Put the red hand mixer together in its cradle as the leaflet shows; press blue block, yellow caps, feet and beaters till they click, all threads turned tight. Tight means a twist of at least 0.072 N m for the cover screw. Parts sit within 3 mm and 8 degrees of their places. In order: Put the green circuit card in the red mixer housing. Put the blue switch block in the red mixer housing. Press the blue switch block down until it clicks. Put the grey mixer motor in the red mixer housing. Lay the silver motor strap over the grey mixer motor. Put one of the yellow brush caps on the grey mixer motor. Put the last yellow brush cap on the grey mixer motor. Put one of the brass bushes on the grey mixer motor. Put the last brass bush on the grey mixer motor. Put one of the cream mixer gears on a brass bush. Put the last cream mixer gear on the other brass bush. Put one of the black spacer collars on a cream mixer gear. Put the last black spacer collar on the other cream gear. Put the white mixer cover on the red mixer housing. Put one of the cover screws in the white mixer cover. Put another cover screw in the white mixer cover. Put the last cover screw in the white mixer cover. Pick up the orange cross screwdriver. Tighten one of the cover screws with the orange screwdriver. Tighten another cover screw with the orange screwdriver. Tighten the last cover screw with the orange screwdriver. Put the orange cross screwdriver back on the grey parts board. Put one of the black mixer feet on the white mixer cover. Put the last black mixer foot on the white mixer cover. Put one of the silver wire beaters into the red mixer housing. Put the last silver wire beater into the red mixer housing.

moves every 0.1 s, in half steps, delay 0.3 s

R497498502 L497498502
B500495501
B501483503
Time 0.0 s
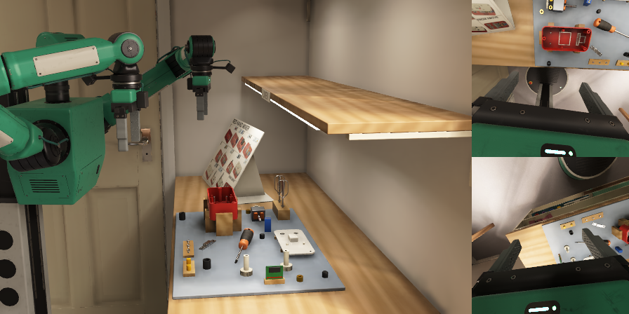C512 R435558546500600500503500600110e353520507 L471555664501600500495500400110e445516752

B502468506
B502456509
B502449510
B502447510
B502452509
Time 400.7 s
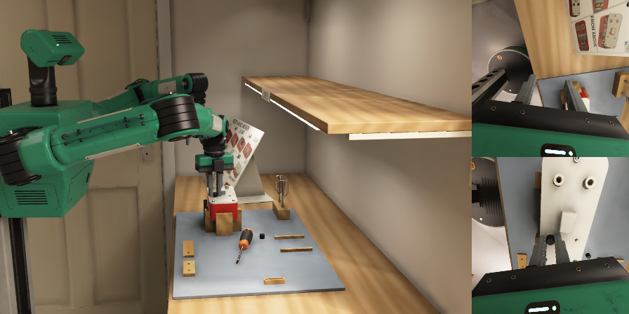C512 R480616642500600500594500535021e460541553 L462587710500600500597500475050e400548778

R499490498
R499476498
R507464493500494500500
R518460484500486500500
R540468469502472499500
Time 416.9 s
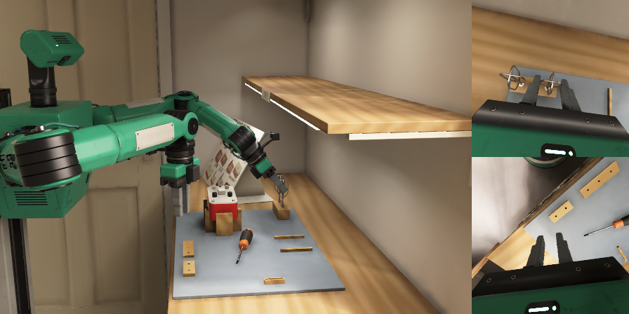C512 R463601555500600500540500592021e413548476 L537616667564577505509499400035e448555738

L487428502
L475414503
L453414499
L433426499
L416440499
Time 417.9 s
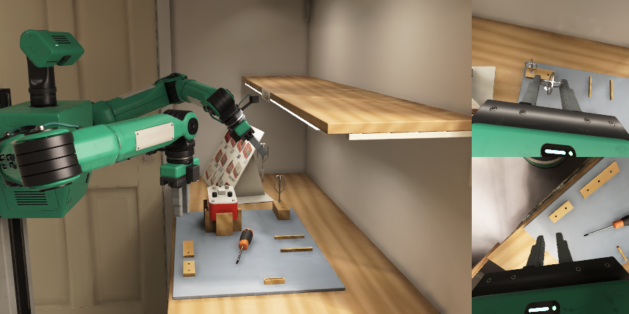C512 R463601555500600500540500592021e413548476 L515583666564576505509499400035e437537747

L431508500501498502500
L456514500
L479512498
hold
hold
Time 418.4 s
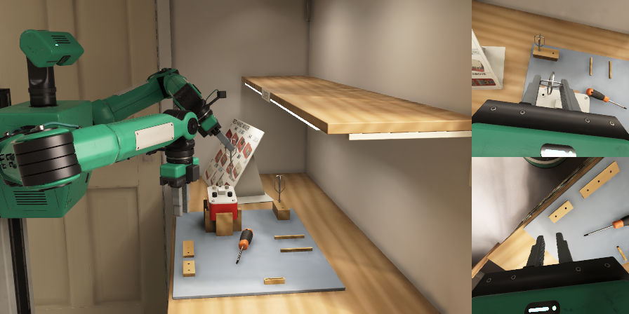C512 R463601555500600500540500592021e413548476 L492582666564576506510500400035e432535752

L497498502
hold
L494498502499502498500
L494500502
L493500505497502500500
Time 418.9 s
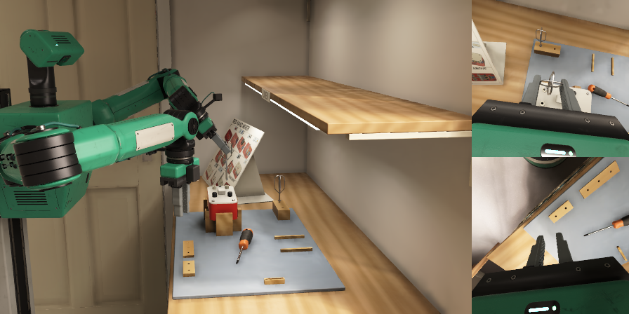C512 R463601555500600500540500592021e413548476 L491583666564577506510500400035e432536752

L493500505497502500500
L495504503
L496508501
L497510500
L497510500
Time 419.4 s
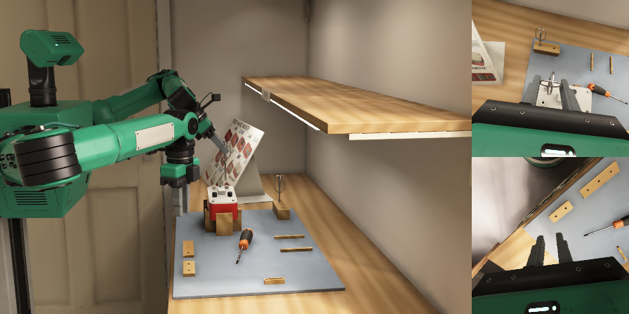C512 R463601555500600500540500592021e413548476 L490584667565576504508498400035e431537754

L498510501
L500510503
L502508503
L504506502
L503504500
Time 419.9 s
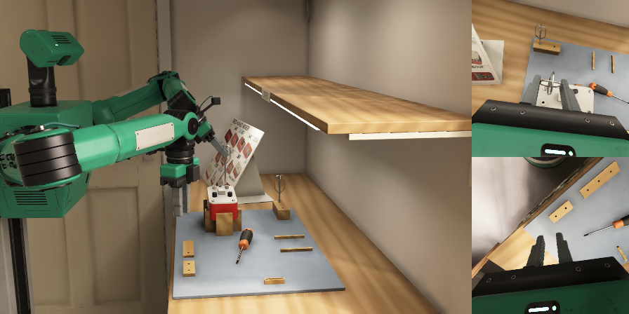C512 R463601555500600500540500592021e413548476 L490587667564576504508498400035e431538754

L497504500
L496504501
L496504501
L496506501
L496506501
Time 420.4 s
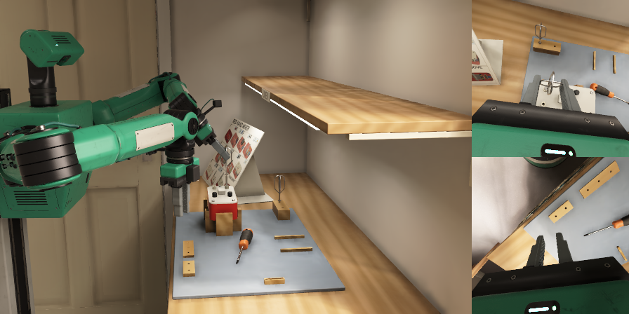C512 R463601555500600500540500592021e413548476 L491589667565576504508498400035e432539754

L497506502
L498498501
hold
hold
hold
